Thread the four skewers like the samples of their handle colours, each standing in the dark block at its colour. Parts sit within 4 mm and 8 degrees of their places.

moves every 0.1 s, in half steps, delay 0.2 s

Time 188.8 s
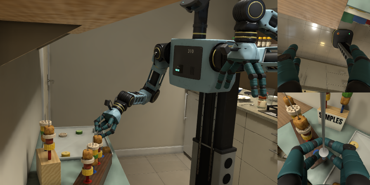C510 R460606537454557432417499556000t519493628i519503627m481511630r481489630e516579643 L575536448500600500450500587112t519566631i519434631m481434631r481566631e642512468

hold
R500500502
R500500504500500500500
hold
hold
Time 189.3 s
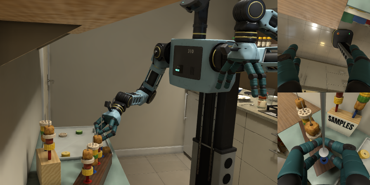C510 R462606532459557429413500550000t519493628i519503627m481511630r481489630e514579642 L575536448500600500450500587112t519566631i519434631m481434631r481566631e642512468

hold
hold
hold
R502498504
hold
hold
R500498504
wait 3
R500502504
R500512502
R500524502
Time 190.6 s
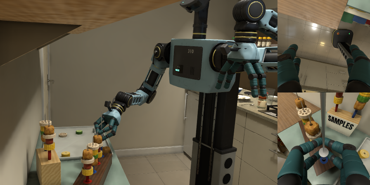C510 R462605532459557429414500550000t519493628i519503627m481511630r481489630e514579642 L575536448500600500450500587112t519566631i519434631m481434631r481566631e642512467

R502530502
R502528504
R502526504
R500522504
R500516502
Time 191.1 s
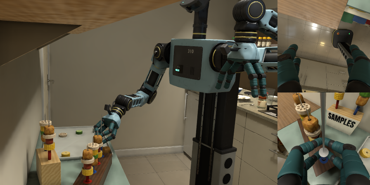C510 R462610532459557429414500550000t519493628i519503627m481511630r481489630e516579641 L575536448500600500450500587112t519566631i519434631m481434631r481566631e642512468

hold
hold
hold
hold
hold
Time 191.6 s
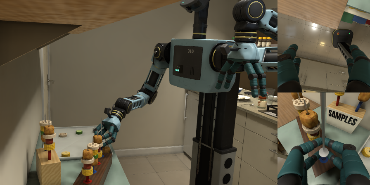C510 R462613532459557429414500550000t519493628i519503627m481511630r481489630e516580641 L575536448500600500450500587112t519566631i519434631m481434631r481566631e642512468

R502518504
R502536504
R502550504
R502548502
R502532502
R500516504
hold
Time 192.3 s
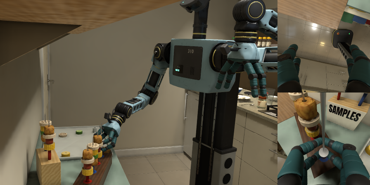C510 R462621532459557429414500550000t519493628i519503627m481511630r481489630e518581640 L575536448500600500450500587112t519566631i519434631m481434631r481566631e642512468

hold
hold
hold
hold
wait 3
Rt500512493i500480487m500472482r500528482
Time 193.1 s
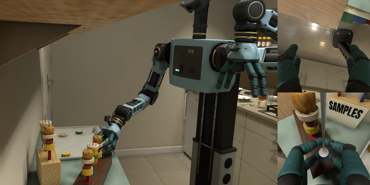C510 R462622532459557429414500550000t519493628i519503627m481511630r481489630e518581640 L575536448500600500450500587112t519566631i519434631m481434631r481566631e642512468

Rt500497500i500499498m500491494r500509494
Rt500480503i500521504m500514501r500486501
Rt500476503i500528504m500521501r500480501
Rt500480503m500523502r500477502
Ri500516502m500515501r500486501
R502500502m500506500r500494500
Rm500501500
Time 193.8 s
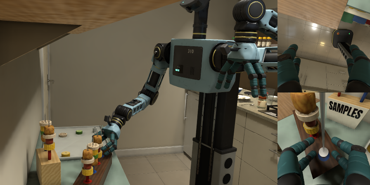C510 R462622532459557429414500550043t519470631i519529631m481531631r481469631e518581640 L575536448500600500450500587112t519566631i519434631m481434631r481566631e642512468

R510496515m500499500r500501500
R521490538e513488539
R529488561502508498500e534486550
R529490577505520495500e558490548
R521494578509532493500
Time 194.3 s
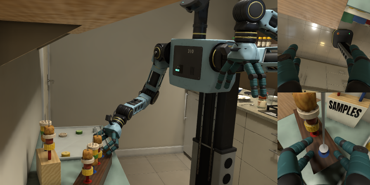C510 R464621537458558430414500551047t519469631i519531631m481532631r481469631e520579644 L575536448500600500450500587112t519566631i519434631m481434631r481566631e642512468

R508498570511540493500
R497502561513544490500
R492504555513546488500
R490506555513546488500
R490506555511546487500
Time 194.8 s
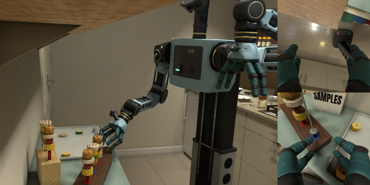C510 R466621551446565447430500571047t519469631i519532631m481532631r481469631e535580646 L575536448500600500450500587112t519566631i519434631m481434631r481566631e642512468

R490506555511548487500e546510462
R490506555509548487500
R492504549509542487500
R491504543507536489500
R494504531505524491500
